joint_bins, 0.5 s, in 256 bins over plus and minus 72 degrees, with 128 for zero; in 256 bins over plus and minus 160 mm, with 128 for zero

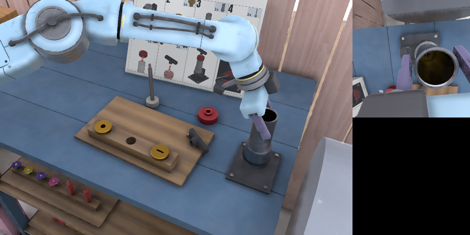R joints -2 74 -48 41 18 59 10, 821 -209 980, 33 -37 -87, -74 -68 1, 60. Torso joints 584. Camera 384 -581 1483, 34 63 -69, 87 -48 -1

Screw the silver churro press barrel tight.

145 108 175 155 142 102 36 212 128
